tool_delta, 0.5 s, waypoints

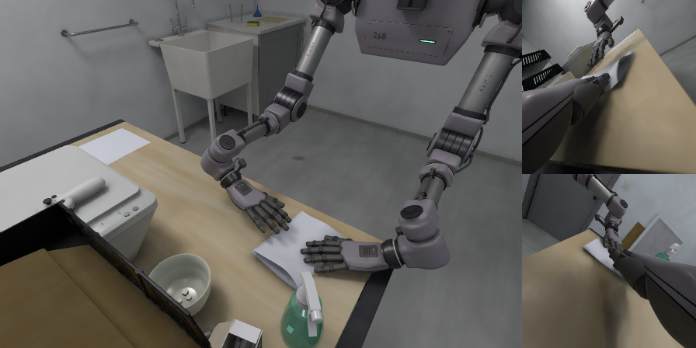R -2 605 566, 24 95 -22, 71 -32 -63, 29, tips 55 104 74, 30 143 97, 5 154 102, -20 144 98, -44 123 85. L 199 644 438, -33 94 8, 92 34 -20, 31, tips 55 -104 74, 30 -144 96, 5 -155 100, -20 -146 96, -44 -123 85. Base. Camera 1347, 0 61 80, 100 1 0

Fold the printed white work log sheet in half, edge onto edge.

R509536510499501498500t500500500i500500500m500500500r500500500l500501499 L455519498496514535485t501500500i499504504m500508509r501505506l500500499 B500500500
